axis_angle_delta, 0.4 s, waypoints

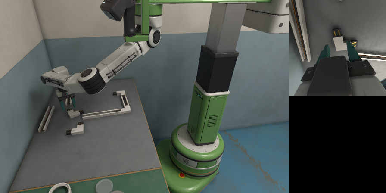R 813 -66 60, 0 0 -100, -92 -40 0, 56. Base. Camera 521 953 718, -16 -84 -52, -98 18 0

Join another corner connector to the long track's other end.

position: 0.0 0.1 0.0; rotation: -0.83 -0.55 0.08 0.1
base: 0.4 -0.4 0.0
